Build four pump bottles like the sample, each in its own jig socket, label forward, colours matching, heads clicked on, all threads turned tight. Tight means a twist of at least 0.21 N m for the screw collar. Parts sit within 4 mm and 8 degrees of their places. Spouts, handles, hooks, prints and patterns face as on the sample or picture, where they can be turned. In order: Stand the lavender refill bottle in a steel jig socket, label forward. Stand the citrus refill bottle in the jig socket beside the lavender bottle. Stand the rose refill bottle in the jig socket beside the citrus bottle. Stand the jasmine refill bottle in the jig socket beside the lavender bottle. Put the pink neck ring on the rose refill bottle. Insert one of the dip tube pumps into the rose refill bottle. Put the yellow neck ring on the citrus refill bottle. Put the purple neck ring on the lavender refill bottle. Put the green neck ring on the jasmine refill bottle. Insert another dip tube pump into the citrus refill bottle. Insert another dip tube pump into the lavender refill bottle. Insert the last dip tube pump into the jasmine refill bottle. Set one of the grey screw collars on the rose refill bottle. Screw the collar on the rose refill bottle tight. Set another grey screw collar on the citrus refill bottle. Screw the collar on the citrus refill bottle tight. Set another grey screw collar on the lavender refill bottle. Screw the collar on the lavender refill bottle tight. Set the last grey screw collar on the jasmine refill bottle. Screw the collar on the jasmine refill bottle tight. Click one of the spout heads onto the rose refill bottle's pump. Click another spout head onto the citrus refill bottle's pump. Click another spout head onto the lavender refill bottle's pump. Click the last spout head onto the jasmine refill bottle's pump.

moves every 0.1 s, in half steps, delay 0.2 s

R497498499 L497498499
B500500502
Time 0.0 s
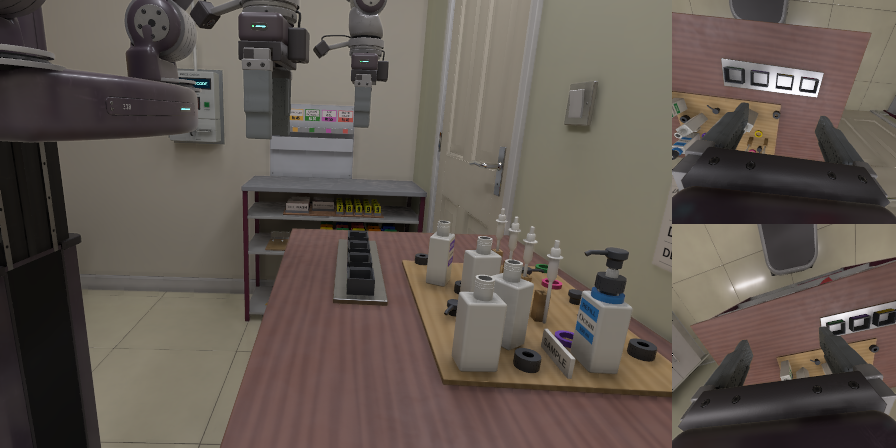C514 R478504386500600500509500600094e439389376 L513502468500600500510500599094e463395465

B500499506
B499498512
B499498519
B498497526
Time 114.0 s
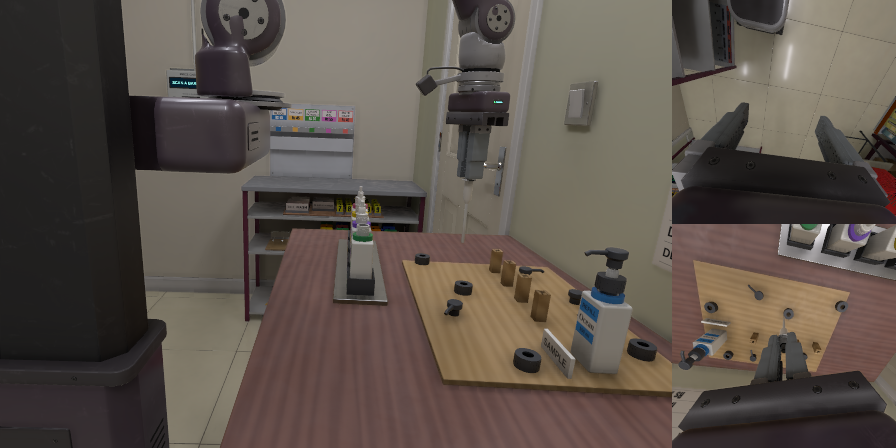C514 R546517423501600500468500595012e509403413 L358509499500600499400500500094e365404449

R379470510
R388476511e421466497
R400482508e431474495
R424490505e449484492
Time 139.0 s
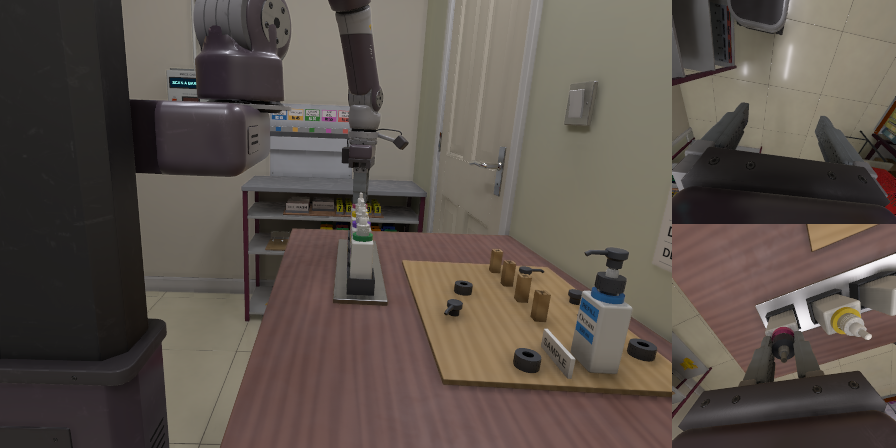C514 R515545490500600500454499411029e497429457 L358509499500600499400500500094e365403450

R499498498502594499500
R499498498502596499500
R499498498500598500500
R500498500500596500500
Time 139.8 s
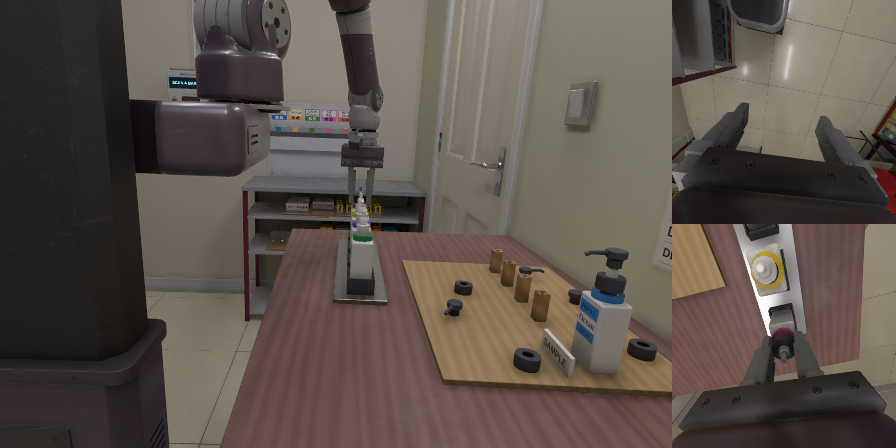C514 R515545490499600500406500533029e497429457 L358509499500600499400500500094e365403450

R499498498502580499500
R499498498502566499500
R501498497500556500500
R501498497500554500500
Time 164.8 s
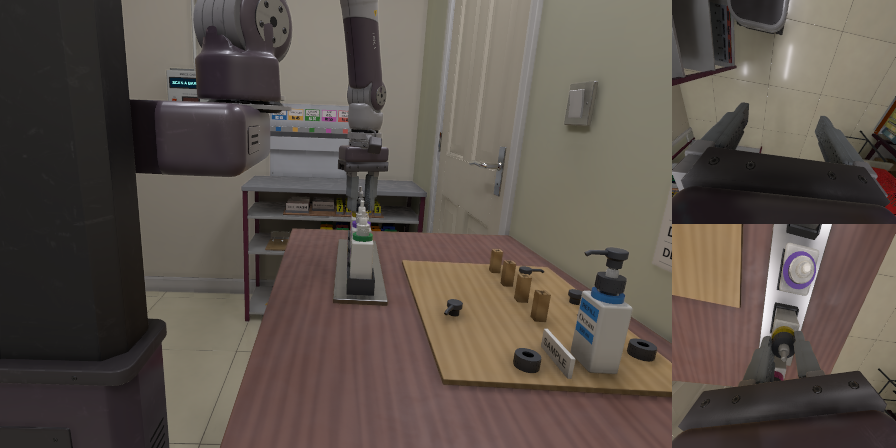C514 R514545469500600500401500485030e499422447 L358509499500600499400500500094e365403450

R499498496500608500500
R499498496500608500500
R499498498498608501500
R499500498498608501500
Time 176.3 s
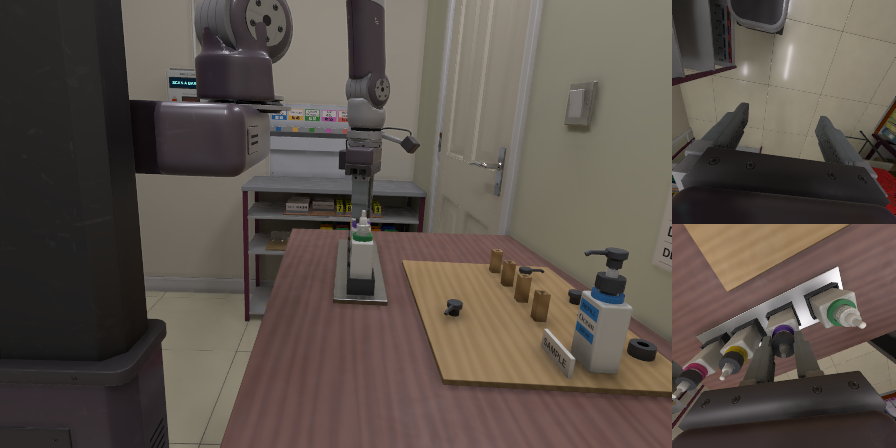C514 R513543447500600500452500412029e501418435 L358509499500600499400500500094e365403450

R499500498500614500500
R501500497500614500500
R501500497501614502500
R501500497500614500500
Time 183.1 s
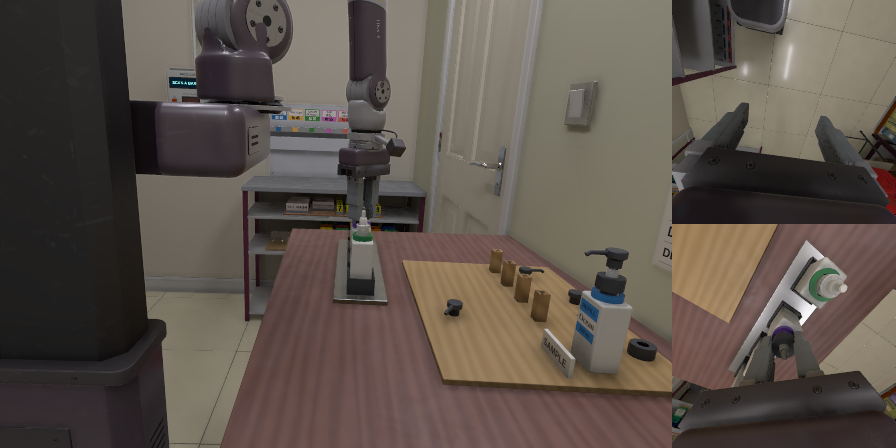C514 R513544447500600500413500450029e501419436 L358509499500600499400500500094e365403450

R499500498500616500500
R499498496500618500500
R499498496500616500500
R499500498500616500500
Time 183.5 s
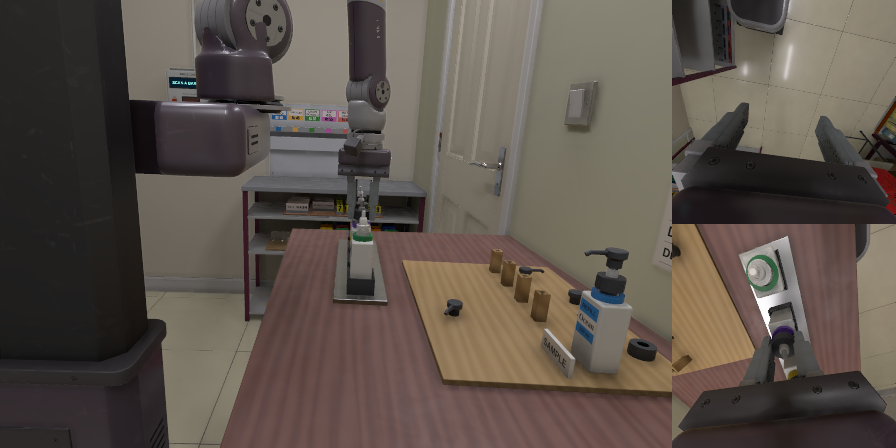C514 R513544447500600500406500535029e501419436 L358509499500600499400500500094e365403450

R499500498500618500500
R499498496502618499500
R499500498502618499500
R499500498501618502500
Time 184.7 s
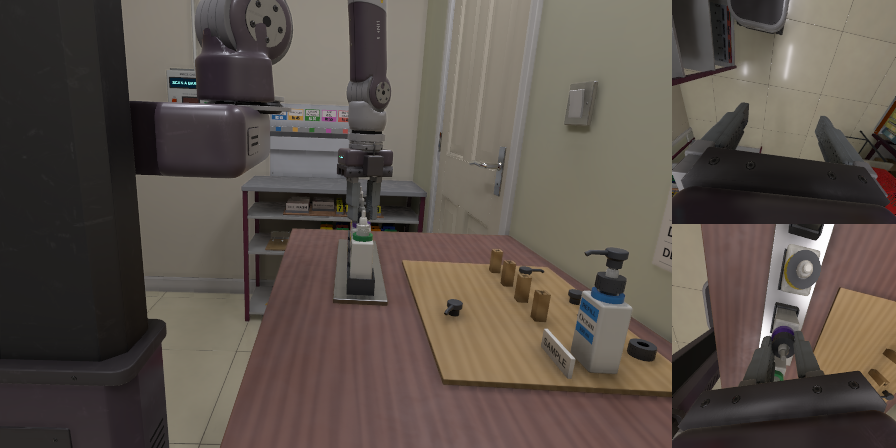C514 R513544447500600500599500515029e501419436 L358509499500600499400500500094e365403450

R499500498500582500500
R499498498500550500511
R499498498500522500500
R499498496500506500500
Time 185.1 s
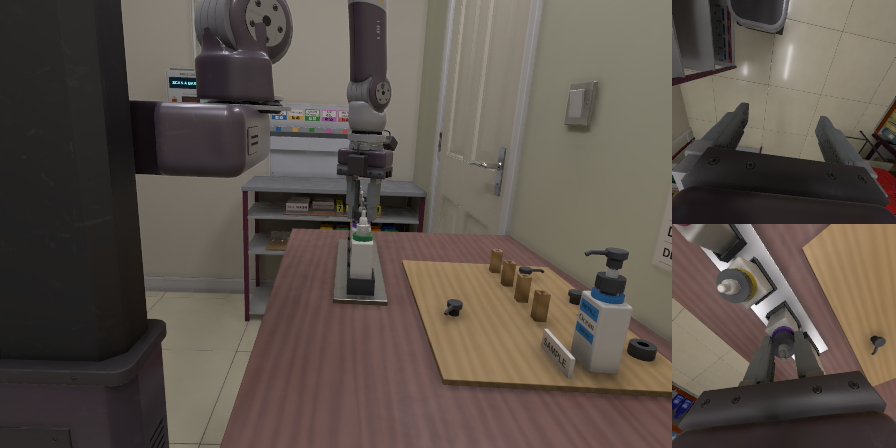C514 R513544447500600500583500444029e502419436 L358509499500600499400500500094e365403450

hold
R499500498500492500500
R499500498500454500500
R499498498500412500500
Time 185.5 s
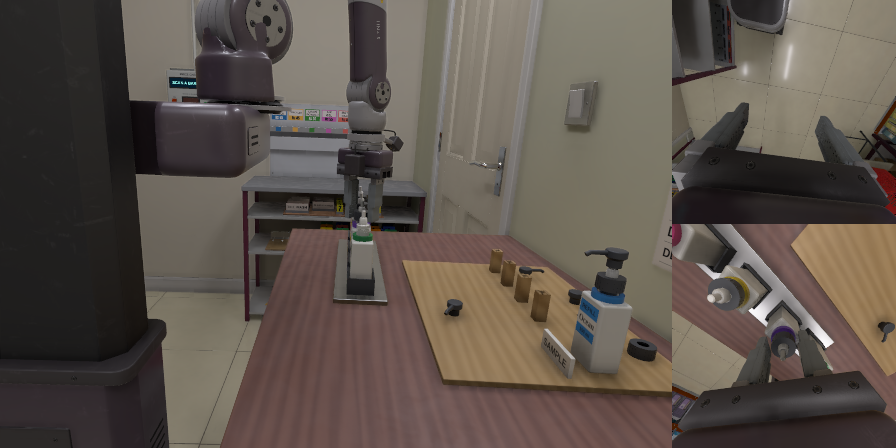C514 R513544447500600500583500444040e502419436 L358509499500600499400500500094e365403450

R499498498502394499500
R499498498502390499500
R499498498500390500500
R499498498500388500500
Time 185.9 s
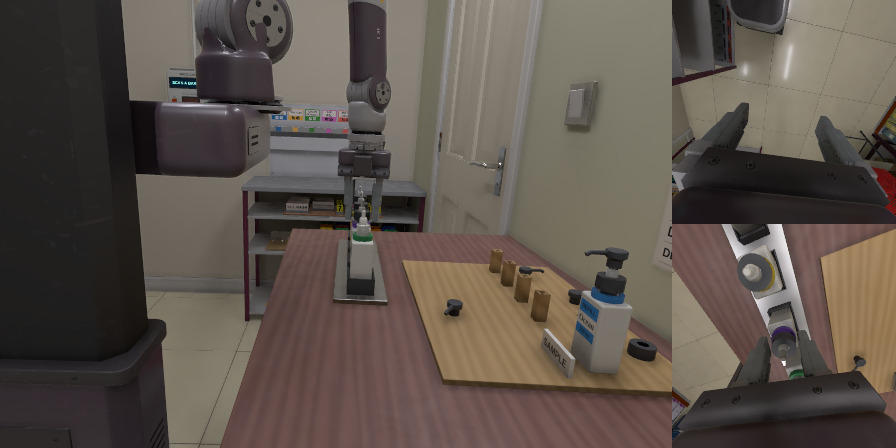C514 R513544447500600500599500513040e502419436 L358509499500600499400500500094e365403450

R499498498500390500500
R499498498499390498500
R499498498500390500500
R499498498500390500500
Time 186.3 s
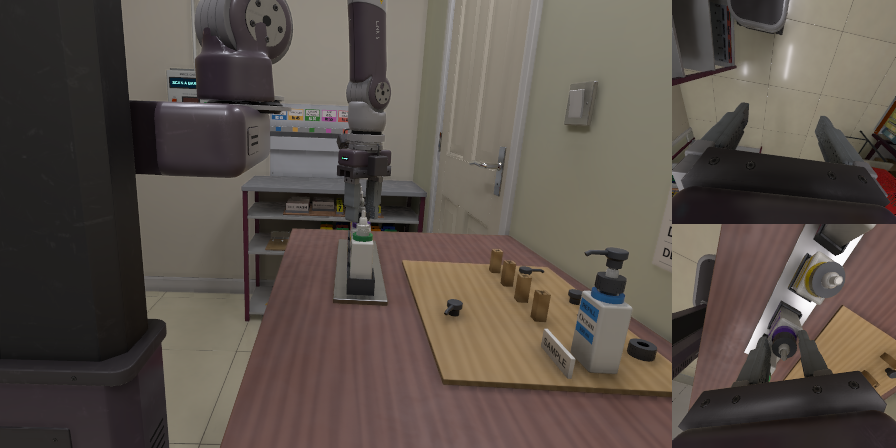C514 R513544447500600500566500575040e501419436 L358509499500600499400500500094e365403450

R499500498500390500500
R499500498500390500500e497502497 Le500498500
R499498498500390500500
R499498496500390500500
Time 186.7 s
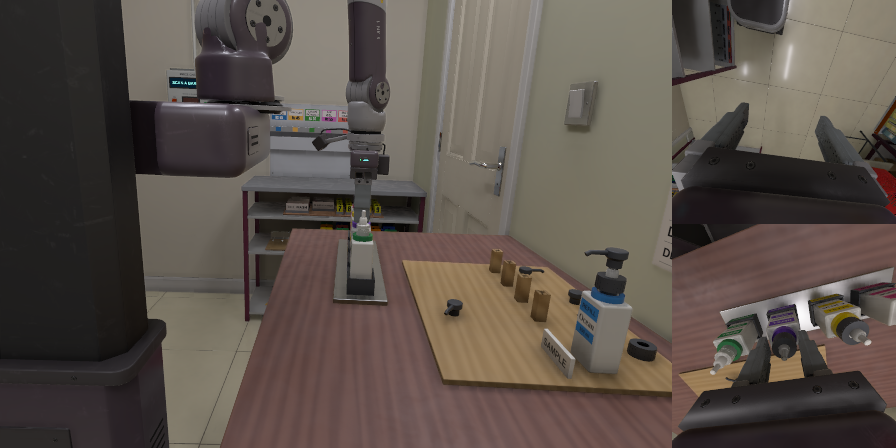C514 R513545447500600500478500598040e502419436 L358509499500600499400500500094e365403450

R499498498500388500500
R499498498500390500500
R499498498500390500500
R499498498500388500500
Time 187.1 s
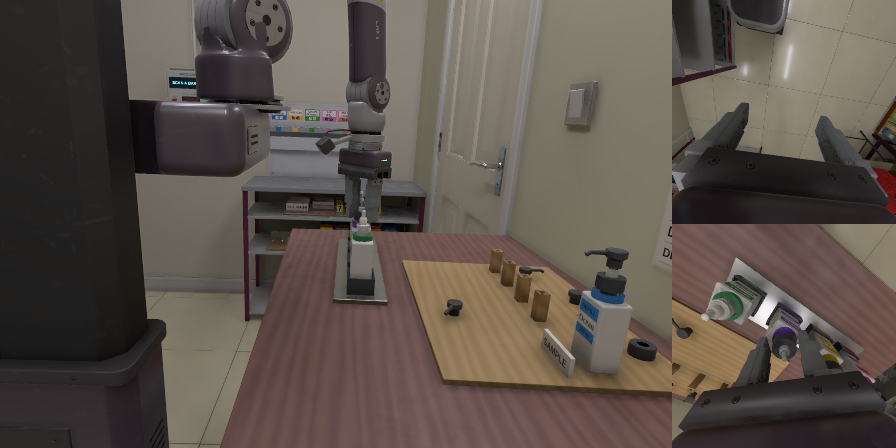C514 R513544447500600500419500559040e502419436 L358509499500600499400500500094e365403450

R499498496500388500500
R499500496500390500500
R499500498499390498500
R499498498499390498500
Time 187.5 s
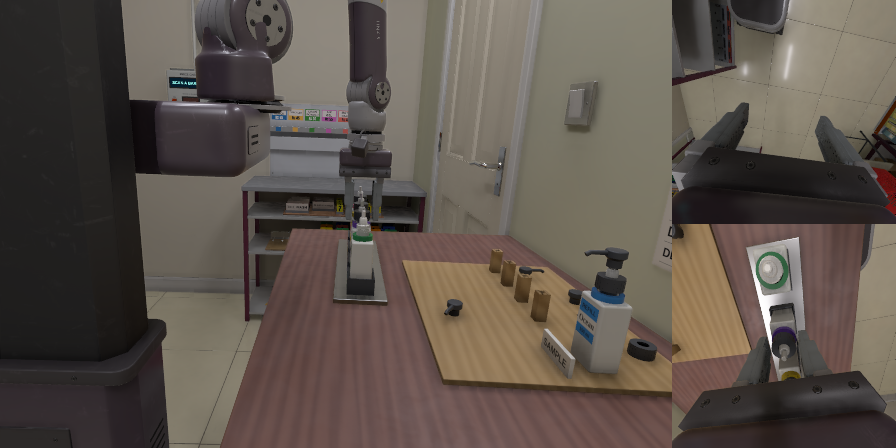C514 R513544447500600500405500469040e502419436 L358509499500600499400500500094e365403450

R499498498500390500500e503498501
R499498498500396500500
R499498498500422500500
R499498498500454500460
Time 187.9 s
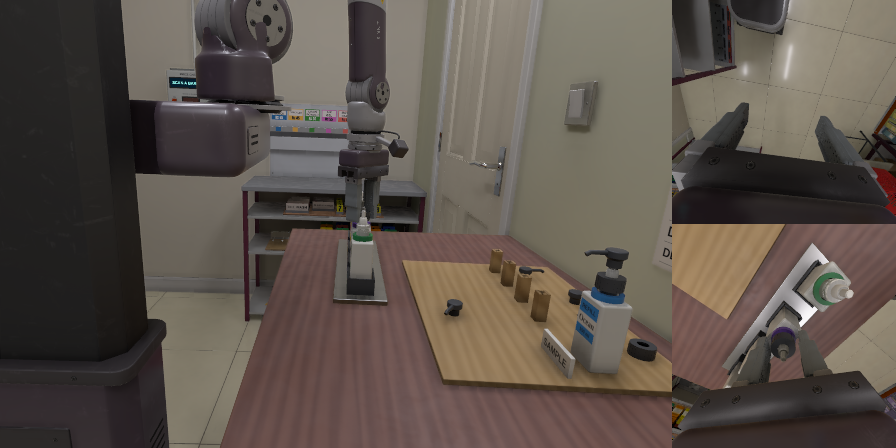C514 R513545447500600500448500414040e502419437 L358509499500600499400500500094e365403450

R499498498500480500500
R499498498500494500500
hold
hold
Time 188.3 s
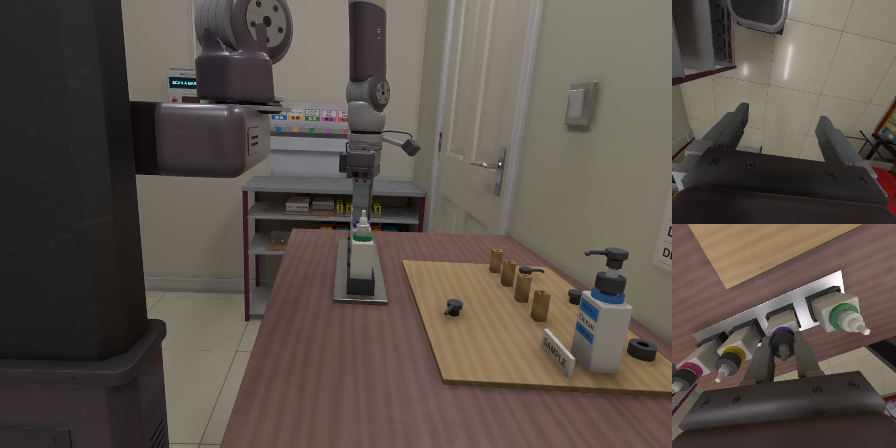C514 R513544447500600499477500403029e503419437 L358509499500600499400500500094e365403450

hold
hold
R499500498502544499500
R499500498502588499500
R499500498500606500500e497502497 Le500498500
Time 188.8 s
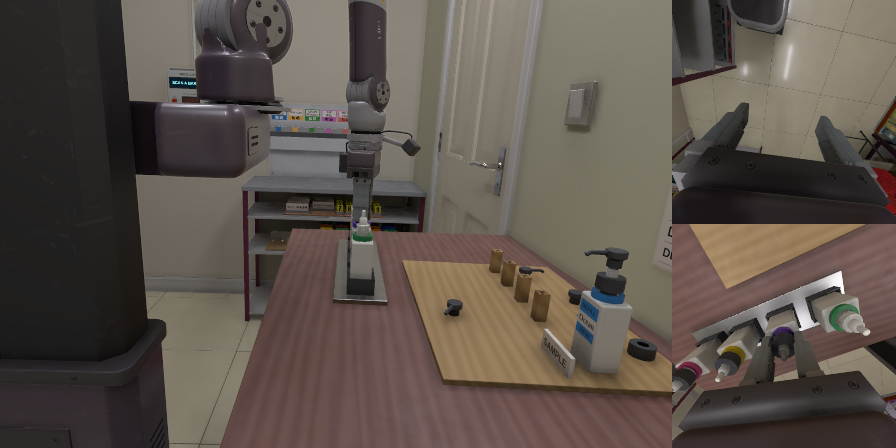C514 R513544447500600500456500410029e503419437 L358509499500600499400500500094e365403450

R499500498500608500500
R499500498502606499500
R501500497502606499500
R501500497500606500500
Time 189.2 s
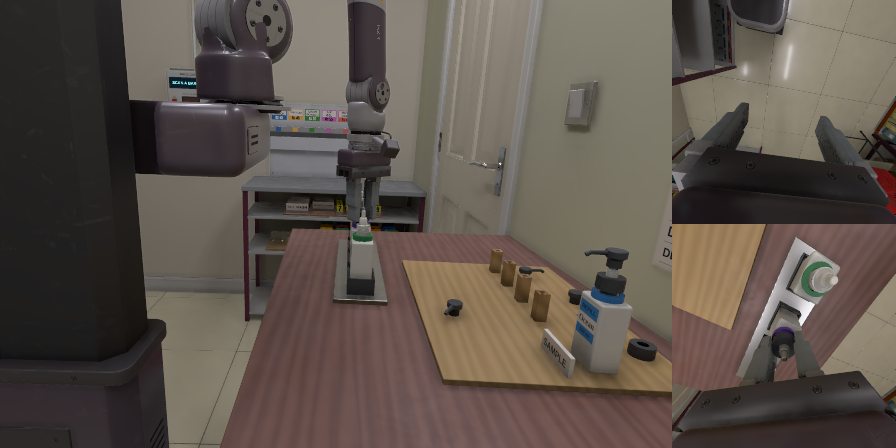C514 R513544447500600500409500459029e502419436 L358509499500600499400500500094e365403450

R501500497500606500500
R501500497500606500500
R501500497500606500500
R499500498500608500500
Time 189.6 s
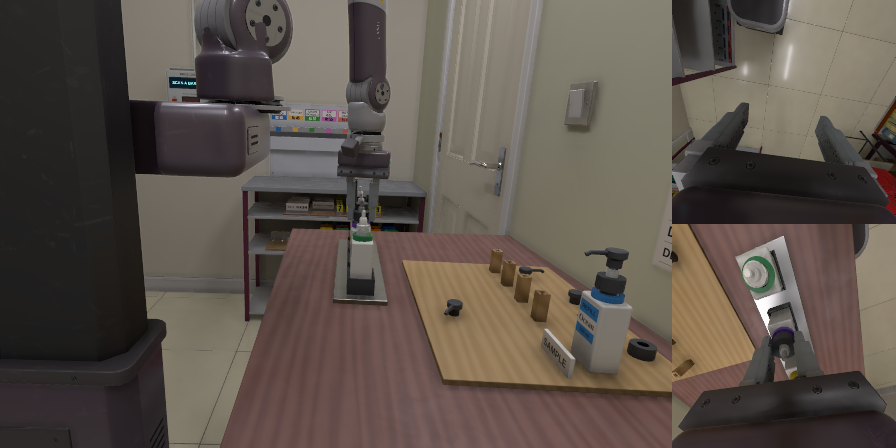C514 R513545447500600500407500537029e502419436 L358509499500600499400500500094e365403450

R499500496500606500500
R499500496500606500500e500500500
R499500498500606500500
R499500498500606500500e497502499 Le500500500
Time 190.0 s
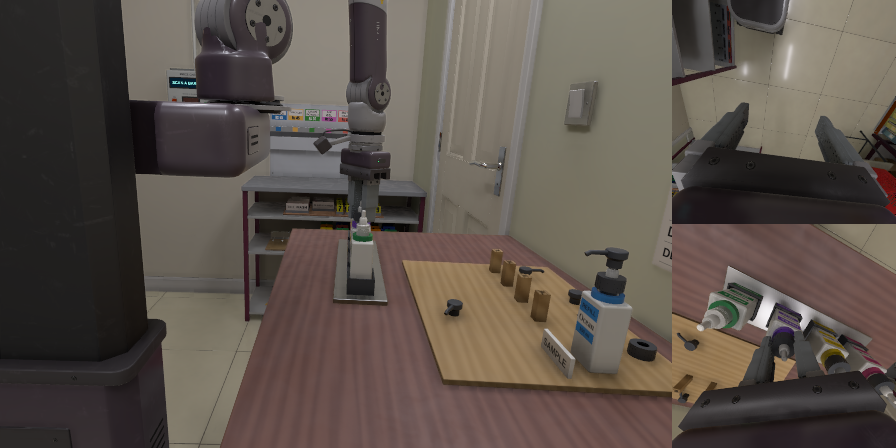C514 R513545447500600500462500592029e502419436 L358509499500600499400500500094e365403450

R499500496500608500500
R499500496500608500500
R499500496500604500500e500502500 Le500498500
R499500498498584501500
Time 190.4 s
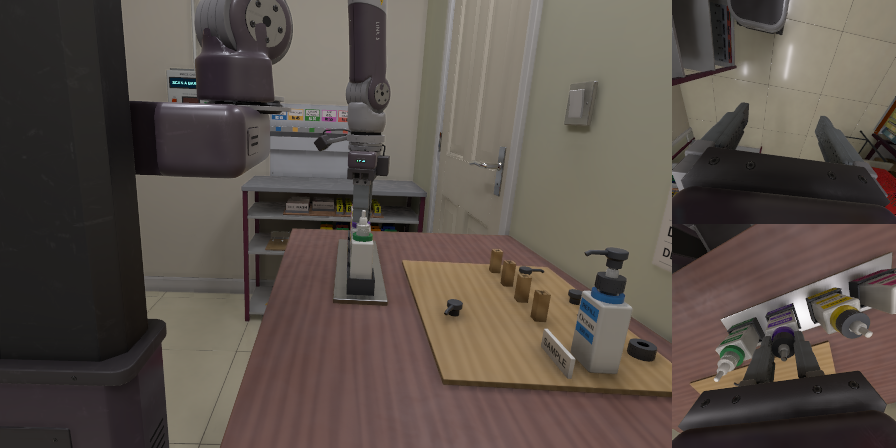C514 R513545447500600501540499592029e502419437 L358509499500600499400500500094e365403450

R499498498500564500500
R499498496500550500500
R499500496500540500500
R499500498500534500500
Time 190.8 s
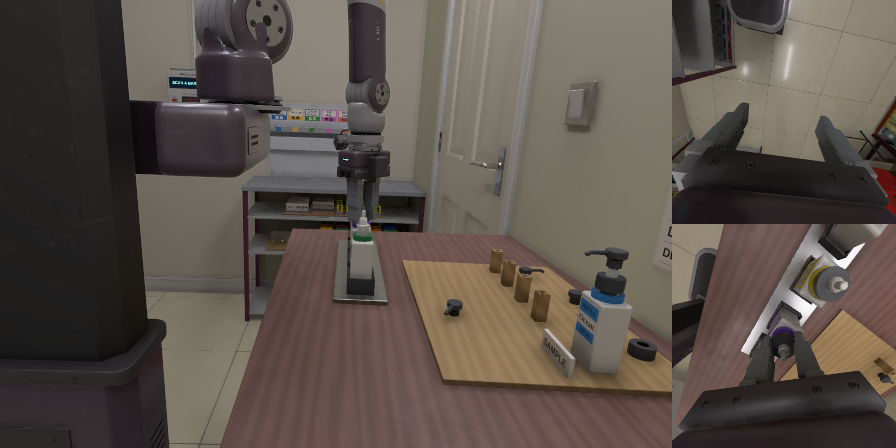C514 R513545447500600500581500559029e502419436 L358509499500600499400500500094e365403450

R499498498500534500500
R499498498500534500500
R499500498500534500500
R499500498501534502500
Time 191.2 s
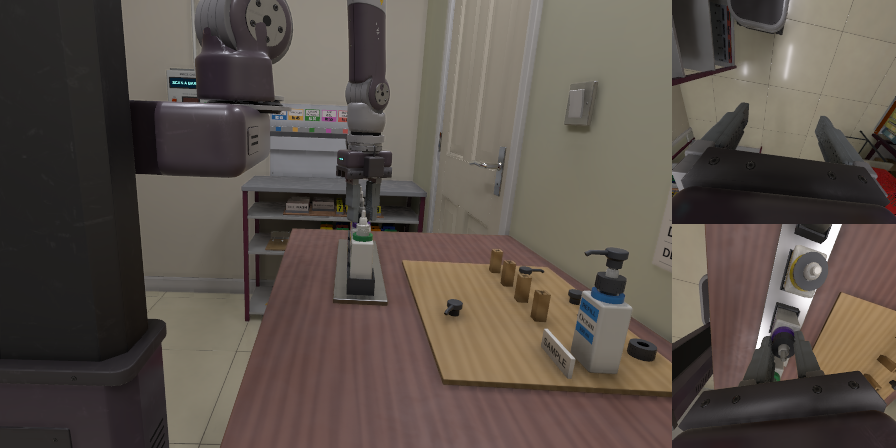C514 R513545447501600500594499534029e502419436 L358509499500600499400500500094e365403450

R499500496501534502500
R499498498500500500500
hold
hold
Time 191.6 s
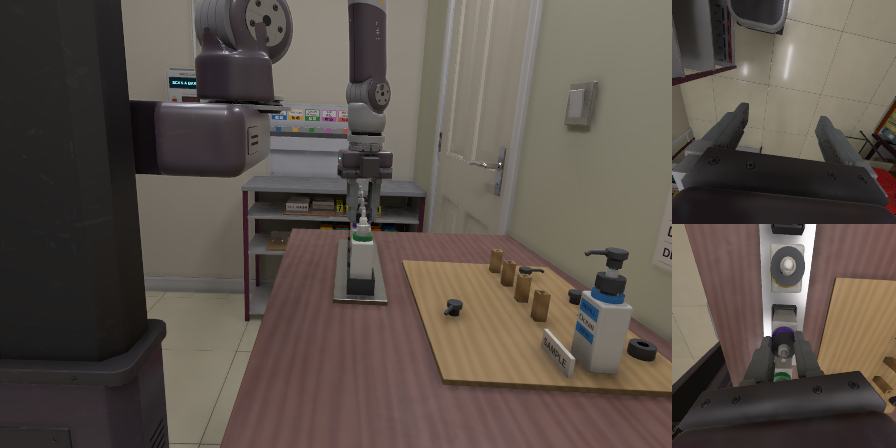C514 R513545447500600500598500522029e502419436 L358509499500600499400500500094e365403450

hold
hold
R499498498500500500514
hold
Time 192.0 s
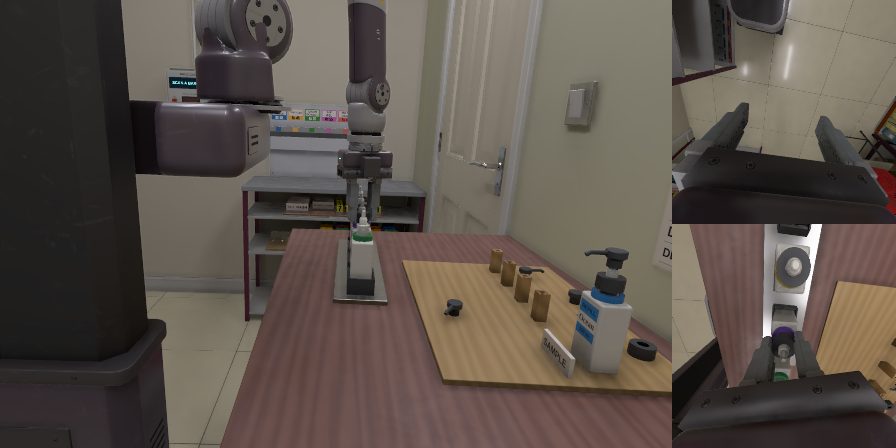C514 R513545447500600500597500525030e502419436 L358509499500600499400500500094e365403450

hold
R499486498
R499464498
R508446493500494500500
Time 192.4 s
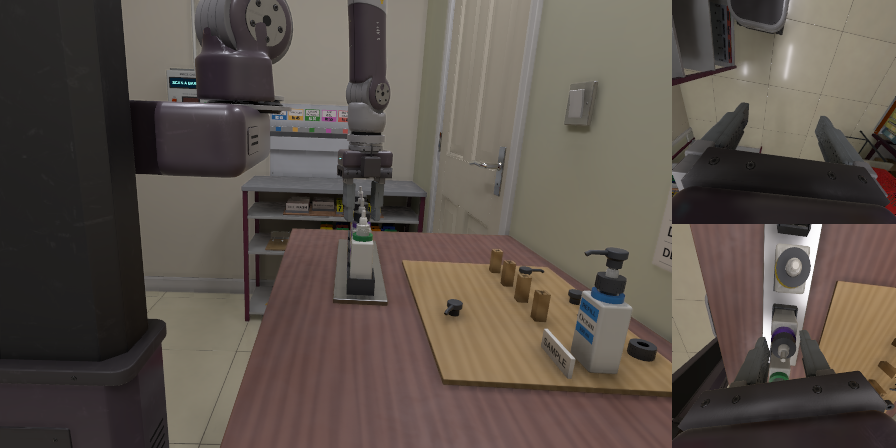C514 R513543447500600500597500525043e501418436 L358509499500600499400500500094e365403450

R522438485500486500500
R551442471499478498500
R583452454499472498500
R604466443499468498500
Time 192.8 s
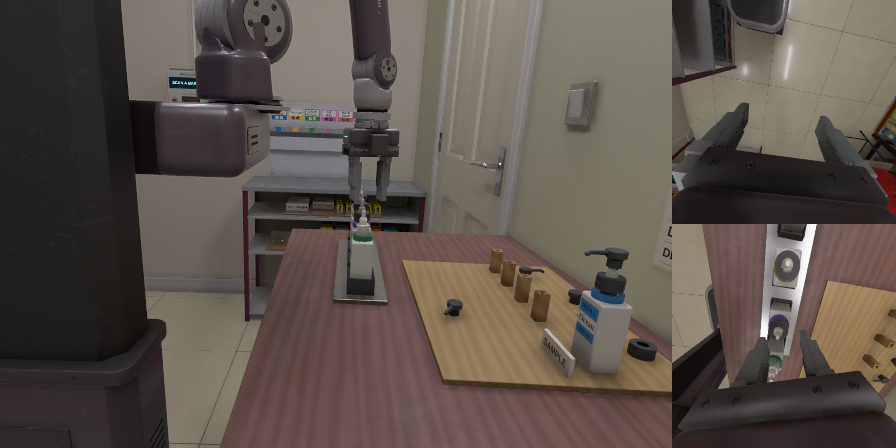C514 R521531443501600500593499536043e498410428 L358509499500600499400500500094e365403450

R610480436499466496500
R610490432497466497500
R610496430497466497500
R608504426496466495500
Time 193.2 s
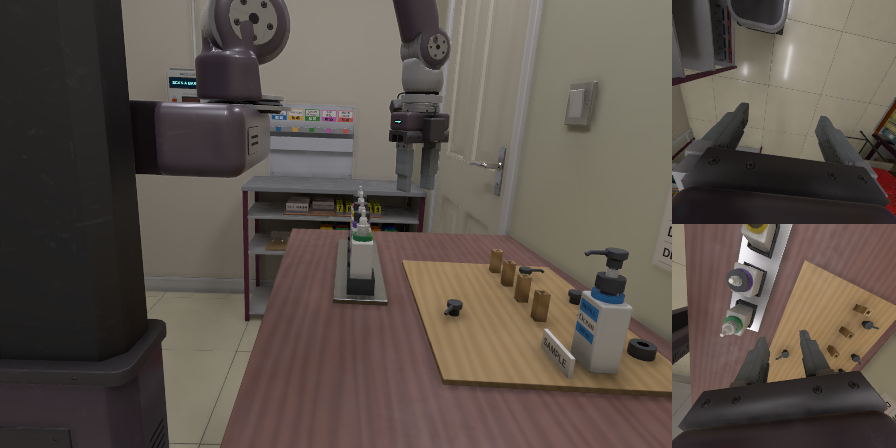C514 R544527430502600501582498558043e507410419 L358509499500600499400500500094e365403450

R606510425498466494500
R604514421499466496500
R601518418496466495500
R597524415496466495500
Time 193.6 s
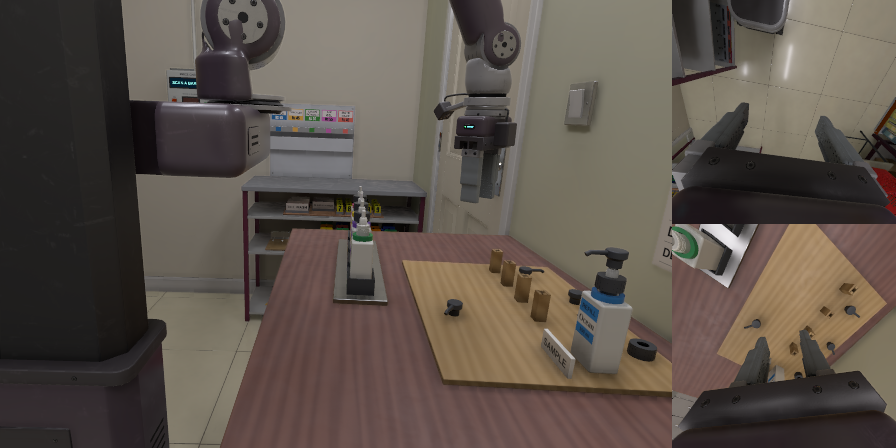C514 R567529415503600501565497576043e520417410 L358509499500600499400500500094e365403450

R593530415496466495500
R590536414496466495500
R586542414496466495500
R582552415496466495500
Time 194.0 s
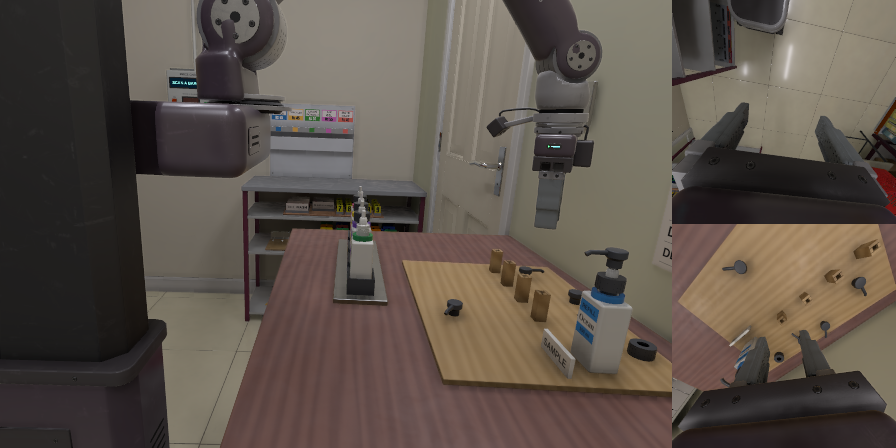C514 R585535400505600500546498589043e532430401 L358509499500600499400500500094e365403450

R577562417496468495500
R565574426496468495500
R551582440498470494500
R534576462498474494500
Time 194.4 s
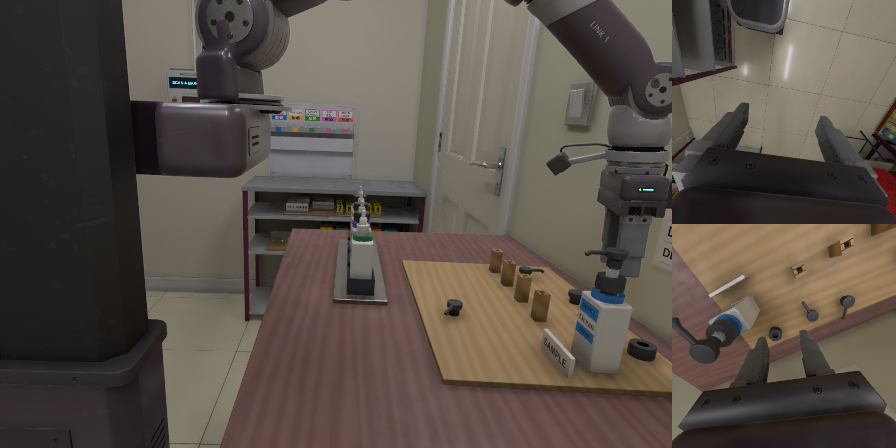C514 R602549383506600500523499597043e542452392 L358509499500600499400500500094e365403450

R516560481497482497500
R503536492497490497500
R499516498
hold
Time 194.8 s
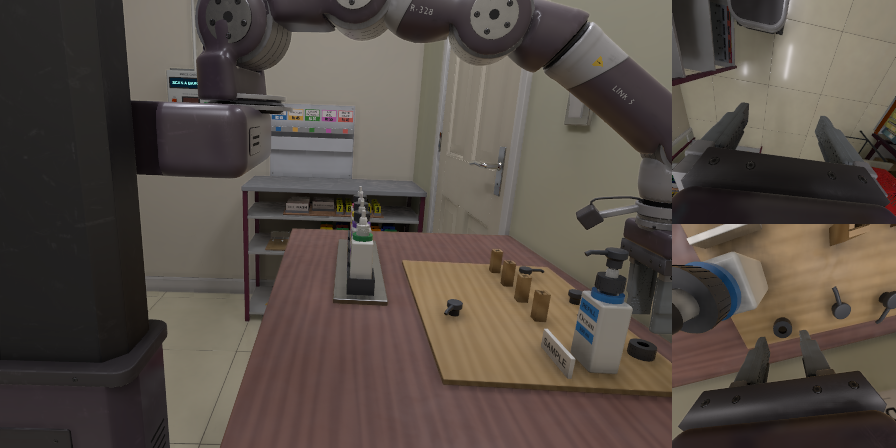C514 R607562378507600500510500600043e544468389 L358509499500600499400500500094e365403450

hold
R499500498
R499510498
R499522498
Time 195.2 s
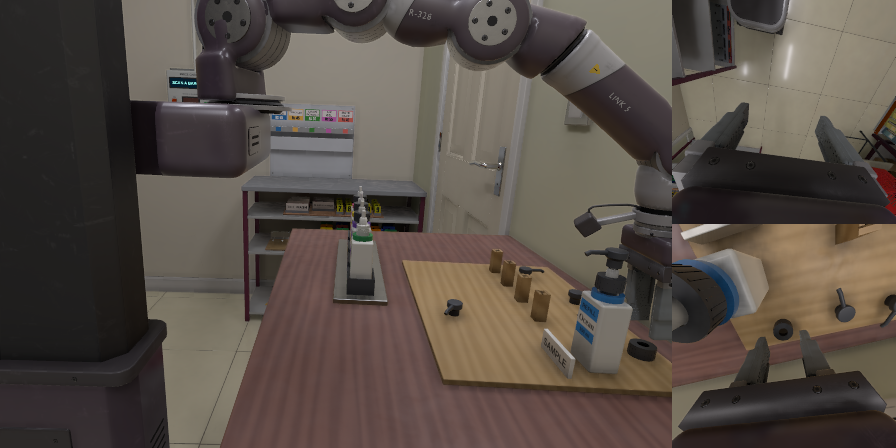C514 R607562378508600499509500600043e544468389 L358509499500600499400500500094e365403450

R498530501
R498532501
R497526499
R497518499
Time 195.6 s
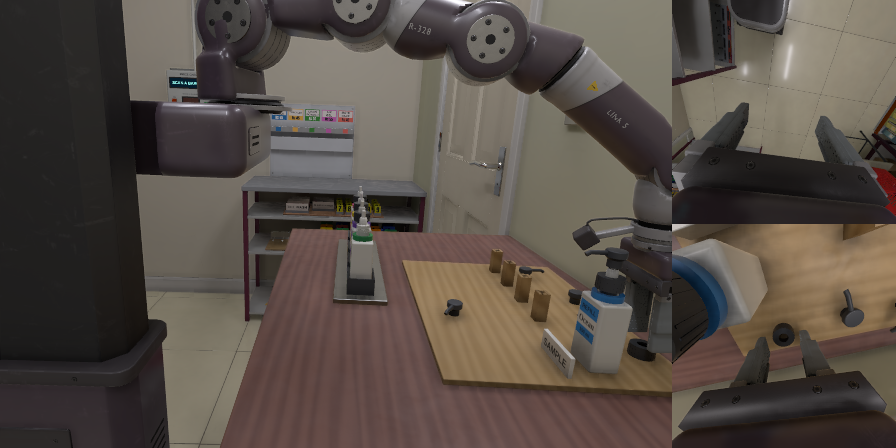C514 R607569378508600499509500600043e544475389 L358509499500600499400500500094e365403450

R497512499
R498506501
hold
hold
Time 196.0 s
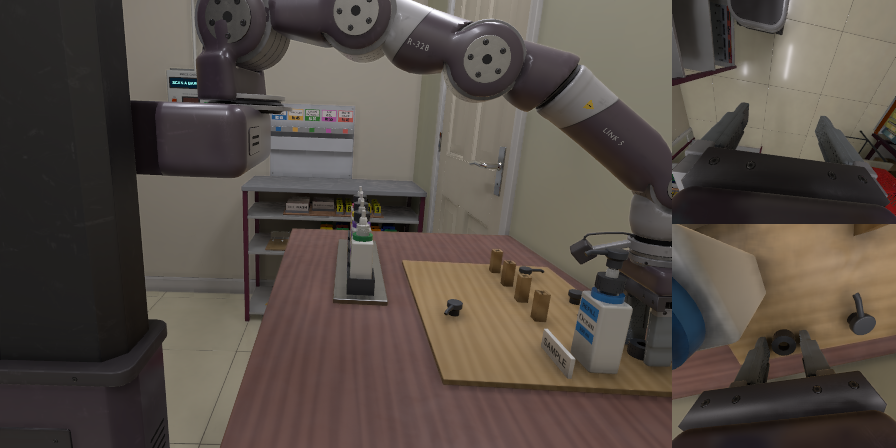C514 R607572378508600499509500600043e543479389 L358509499500600499400500500094e365403450

hold
R497498499500500500460
R497498499500500500460
R497498499500500500470
hold
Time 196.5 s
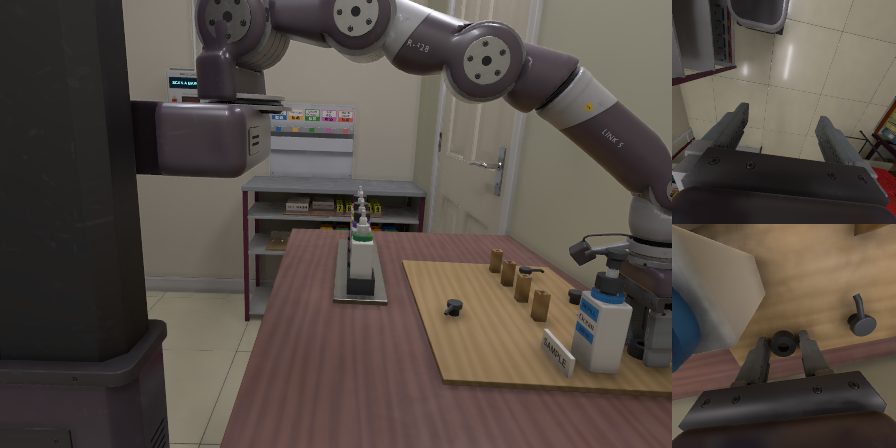C514 R607572378508600499509500600029e543479389 L358509499500600499400500500094e365403450

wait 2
R497474499500504500500
R497446499500508500500
R491416506500516500500
R480400515500524500500
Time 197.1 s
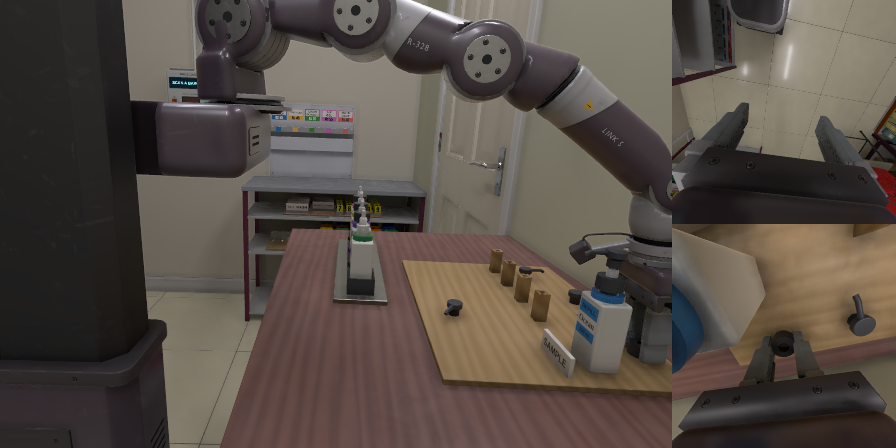C514 R607569378508600499511500599029e544473389 L358509499500600499400500500094e365403450

R456398531501528502500
R435408548501528504500
R419424561501530504500
R410440566501530504500
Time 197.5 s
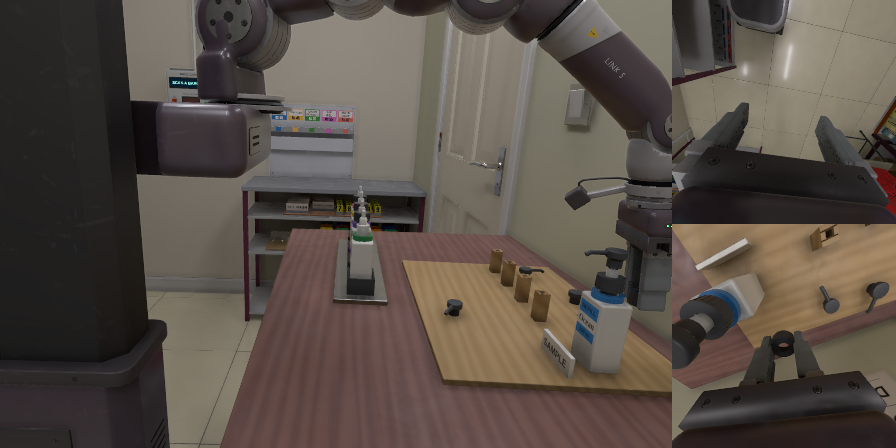C514 R601549382509600497529500596029e540446393 L358509499500600500400500500094e365403450

R404452567501530504500
R398460567501530502500
R395468566501530502500
R392474563501530504500
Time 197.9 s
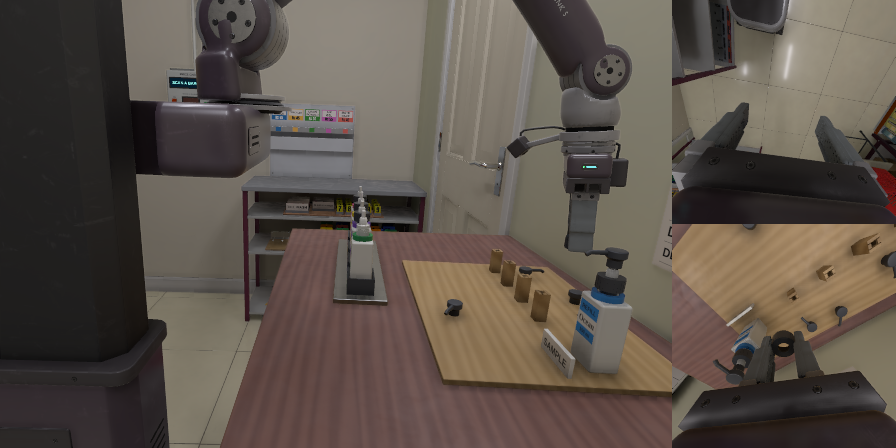C514 R582537396507600496549500587029e528426401 L358509499500600500400500500094e365403450

R388478558503530503500
R385482557503530501500
R385486551501530502500
R383488547501530502500
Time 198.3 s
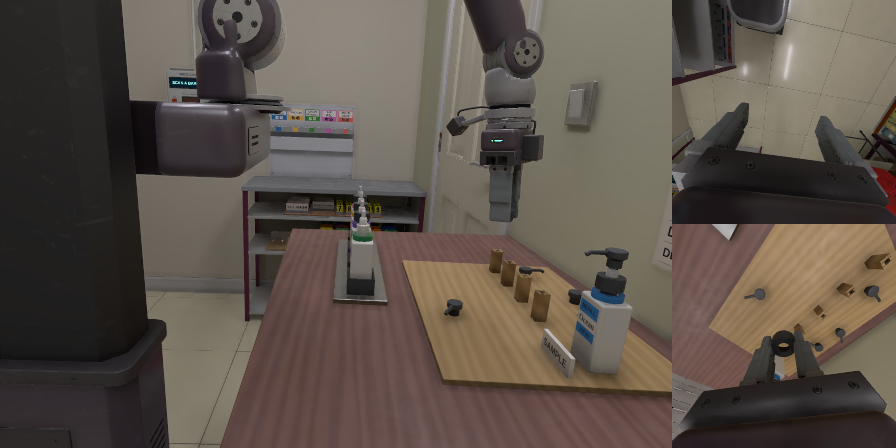C514 R555531411506600495569499572029e515415409 L358509499500600499400500500094e365403450

R380492544501530502500
R379496542501530502500
R388500537501528502500
R398504530501524502500e454488519
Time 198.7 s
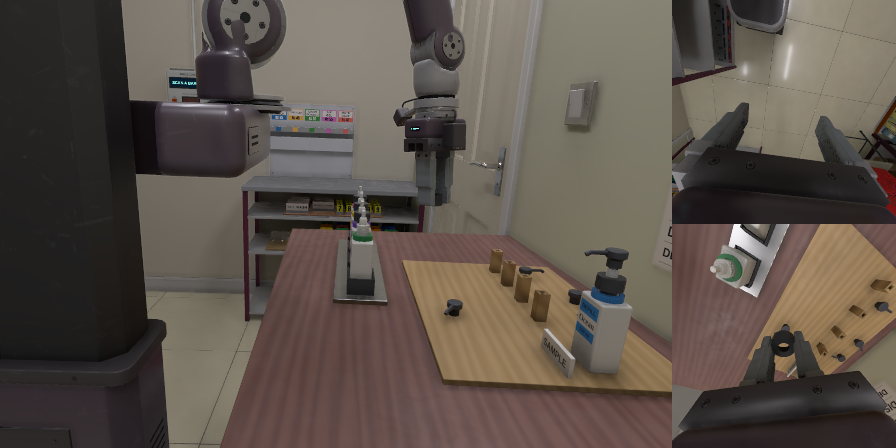C514 R530529420505600493583499555029e500409415 L358509499500600499400500500094e365403450

R423508522501518502500e475492519
R450510514501514502500e490496517
R474508506e497500510
R492502501e501498504
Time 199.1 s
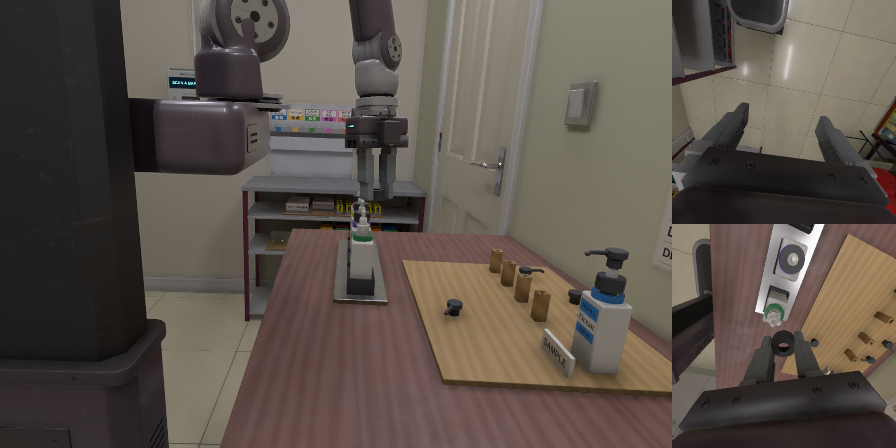C514 R514530425504600492590500544029e492407418 L358509499500600499400500500094e365402451

Re503498501
hold
R499502498
R500516500
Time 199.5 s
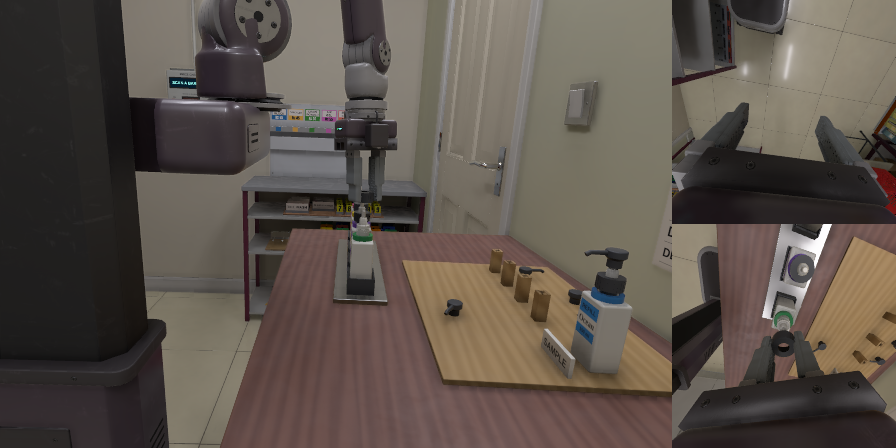C514 R512531425503600492591500542029e492407419 L358509499500600499400500500094e365402451

R500532500
R500538500
R499536498
R499526498
